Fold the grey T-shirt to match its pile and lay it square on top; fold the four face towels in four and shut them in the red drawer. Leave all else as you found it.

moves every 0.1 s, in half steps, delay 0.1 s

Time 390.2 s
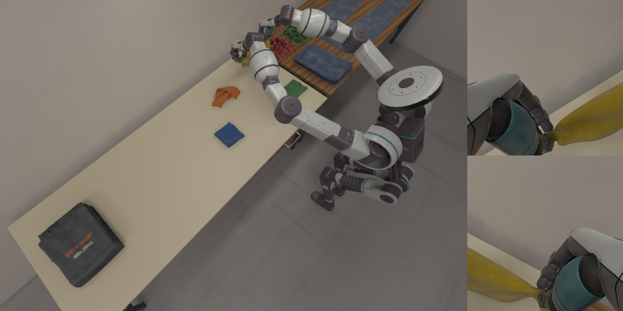C565 R564783604498600503433497574000t520550651i529570654m506569653e694746560 L520782557498600502573503432001t522451651i529429654m506430653e579748433

R535550471e550512531 L534550469
R531552471 L531554471
R529548470 L531550473
R532556469 L534554469
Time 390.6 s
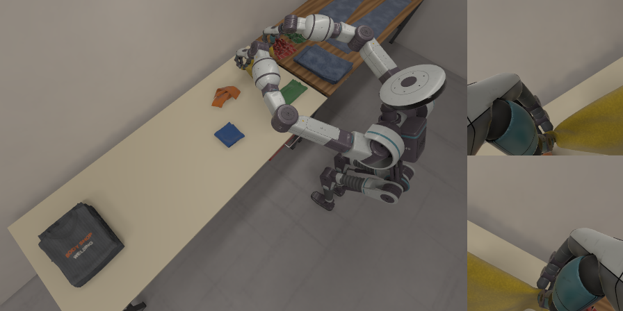C565 R571793598497600503433496574000t520550651i529570654m506569653e705748567 L527792551497600502573504432001t522450651i529429654m506430653e574751421

R531548471 L533546471
R533546471 L534546469
R533546471e536510516 L534548469
R533546471e532512515 L532546469
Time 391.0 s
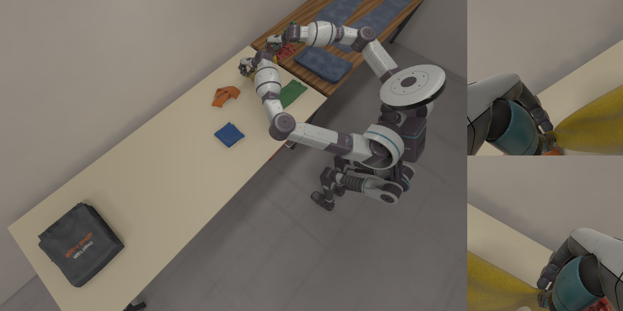C565 R577803592497600503433496574000t520550651i529570654m506569653e712753571 L534802545497600502573504432001t522450651i529429654m506430653e571757412

R532544469e530514513 L534546469e490518462
R534548469 L532546467e492514464
R534544469 L534544469e494512464
R536546469 L534546467
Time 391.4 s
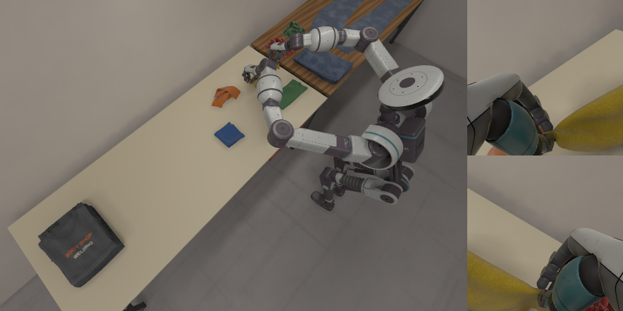C565 R584813586497600503433496574000t520550651i529570654m506569653e719756574 L541811539497600502573504432001t522450651i529429654m506430653e569760404

R534544467 L536546469
R534548467 L534546467
R534548469 L536546467
R536544469 L534544467e497514471
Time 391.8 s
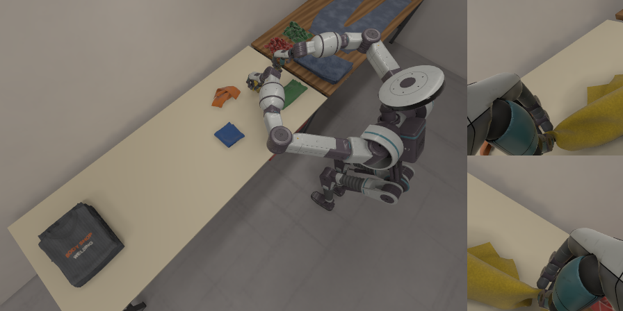C565 R591822579497600503433496574000t520550651i529570654m506569653e725760577 L548821532497600502573504432001t522450651i529429654m506430653e568765398

R536544467e523512508 L536544467e497512467
R534540469 L534540469
R521526481 L522526479
R508510491500500498500 L507510493
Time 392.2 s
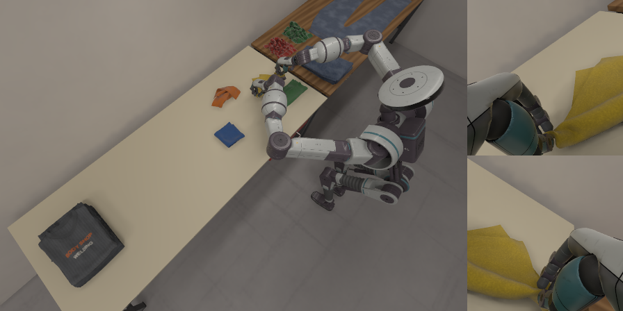C565 R598830573497600503433496574000t520550651i529570654m506569653e730763578 L555829526497600502573504432001t522450651i529429654m506430653e567768391

R500502500
hold
R500500500
hold
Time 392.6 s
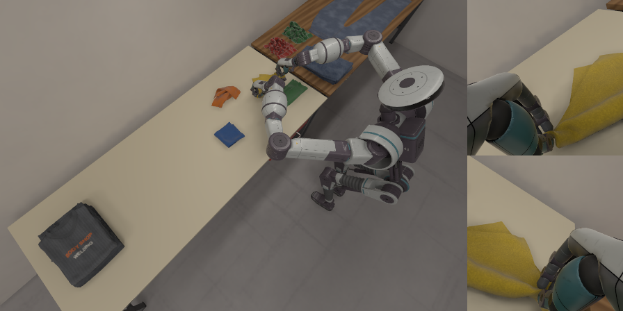C565 R599831573498600503433496574000t520550651i529570654m506569653e731764579 L555830525497600502573503432001t522450651i529429654m506430653e567769391

R498498498
L498500500
hold
hold
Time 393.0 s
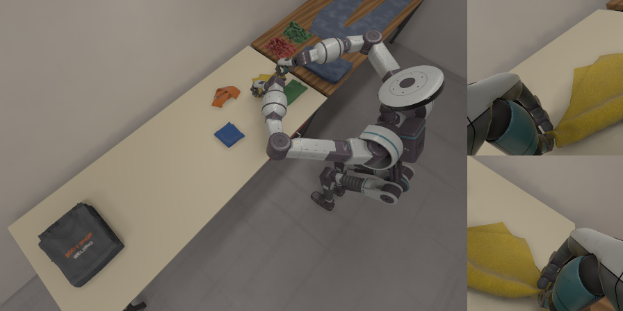C565 R598831572498600503433496574000t520550651i529570654m506569653e730764579 L555830525497600502573503432001t522450651i529429654m506430653e567769391

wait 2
R500502500t502505499i500496499m500499500
R500506500t502500500i500499499m500501500
R500508500t501492502i500506501m500507501
R500508500t501493502i500504501m500504501
R500508500t501490502i500506501m500506501
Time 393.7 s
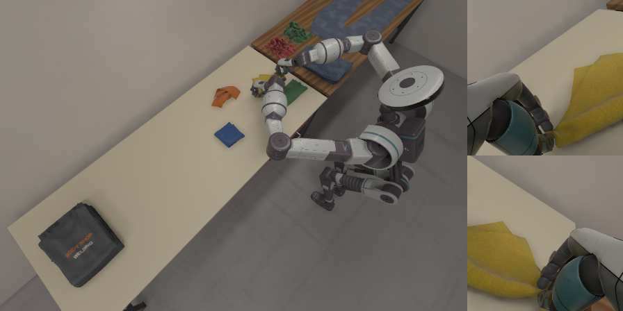C565 R598832572498600503433496574003t521548652i529571654m506571654e730764579 L555830525497600502573503432001t522450651i529429654m506430653e567769391

R500508500t500496500i500502500m500501500
R500508500t500495500i500504500m500504500
R500504500t500500499i500501500m500501500
R498476500500494500500t500497500i500503500m500504500
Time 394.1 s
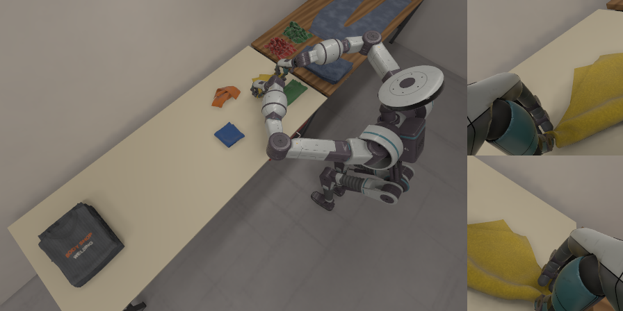C565 R598833572498600503433496574016t521539653i530576655m506576654e730765579 L555830525497600502573503432001t522450651i529429654m506430653e567769391

R496448499500488500500t500499500i500501500m500501500e512474502
R490438500500478500500t500495500i500505500m500504500e510466500
R484452501500472500500t500493500i500507500m500507500
R473468506500468502500t500492500i500508500m500508500
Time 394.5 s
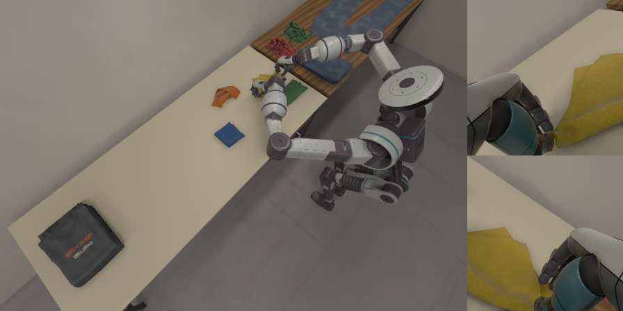C565 R597826572498600503427496568022t521537653i530579655m506579654e732761579 L555830525497600502573503432001t522451651i529429654m506430653e567769391

R463484506500466500500
R450486508500466500500
R444486507498466502500
R442490507498466502500e465502490
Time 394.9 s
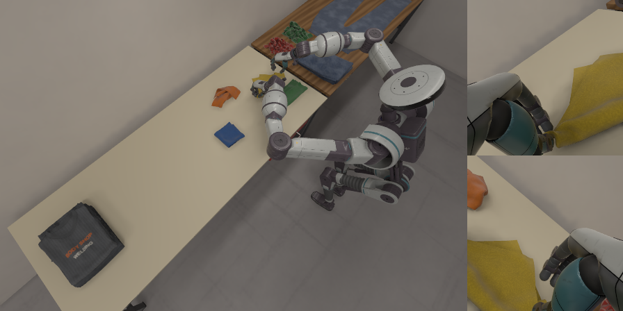C565 R590820573498600502413497549037t521529653i530587655m506587654e729760578 L555830526497600502573503432001t522450651i529429654m506430653e567768391

R442492505500464502500
R443498501500464502500
R444502497500466502500
R444510495500466500500
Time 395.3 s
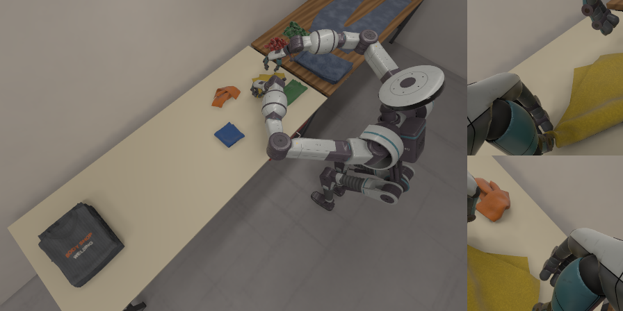C565 R578819574497600501403497525037t521529653i530587655m506587654e720762575 L555830525497600502573503432001t522450651i529429654m506430653e567768391

R442514492500466500500
R443524490500466500500
R441528490500466500500e433530466
R439534488500466500500
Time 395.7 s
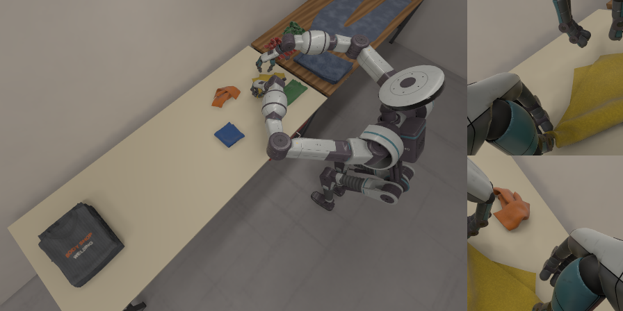C565 R567822572498600500400498501037t521529653i530587655m506587654e708768570 L555830525497600502573503432001t522450651i529429654m506430653e567768391

R441534486502468500500
R463526490502480500500
R484508497
R500498502
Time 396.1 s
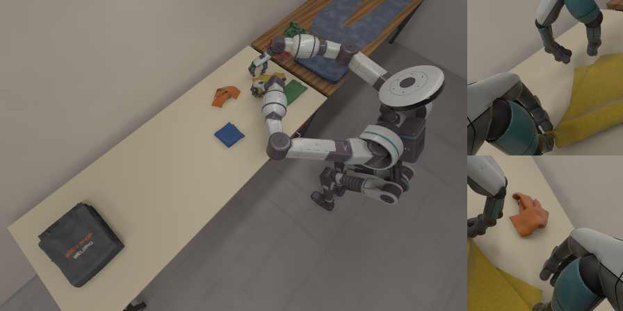C565 R556828570499600500402498480037t521529653i530587655m506587654e693774562 L555830525497600502573503432001t522450651i529429654m506430653e567768391

hold
hold
hold
R500502500
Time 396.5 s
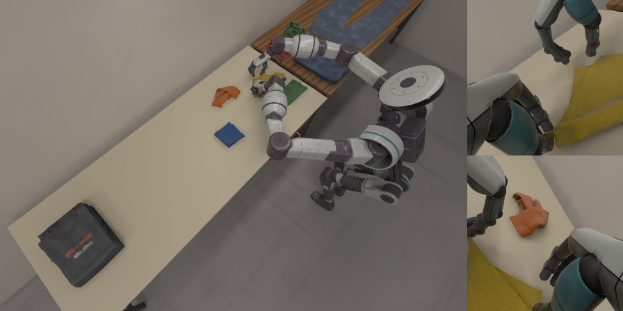C565 R556828570498600500402498480037t521529653i530587655m506587654e693774562 L555830525497600502573504432001t522450651i529429654m506430653e567768391

R500502502
hold
hold
hold
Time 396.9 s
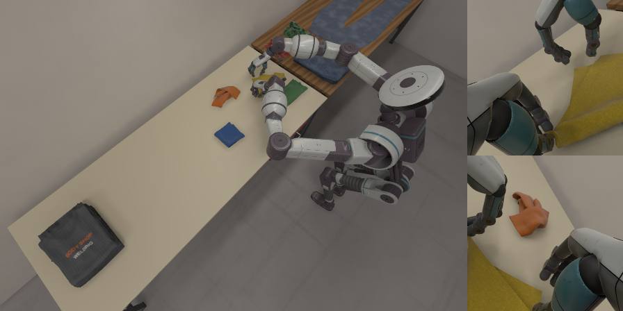C565 R556828570498600500402498481037t521529653i530587655m506587654e693774562 L555830525497600502573503432001t522450651i529429654m506430653e567768391

R493516495500494498500t500501500i500499500m500499500
R485532491501490496500i500498500m500498500
R478542488501488494500t500503500m500499500
R479538492501490494500t501507499i500496499m500498499
